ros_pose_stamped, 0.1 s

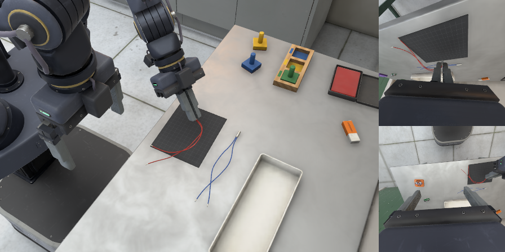R 487 -157 269, 0 0 -100, 0 100 0, 110. L 520 99 61, 55 -21 -81, 36 93 0, 5. Camera 782 -368 717, -31 52 -80, 87 50 -1
right_pose: {position: {x: 0.4869, y: -0.1567, z: 0.2692}, orientation: {x: 0.000, y: -1.000, z: 0.000, w: 0.001}}
right_gripper: {position: 0.1100}
left_pose: {position: {x: 0.5202, y: 0.0995, z: 0.0606}, orientation: {x: 0.174, y: 0.935, z: -0.055, w: 0.304}}
left_gripper: {position: 0.0046}

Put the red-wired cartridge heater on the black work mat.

right_pose: {position: {x: 0.4866, y: -0.1568, z: 0.2693}, orientation: {x: 0.000, y: -1.000, z: 0.000, w: 0.001}}
left_pose: {position: {x: 0.5222, y: 0.1058, z: 0.0298}, orientation: {x: 0.174, y: 0.935, z: -0.054, w: 0.304}}
left_gripper: {position: 0.0000}
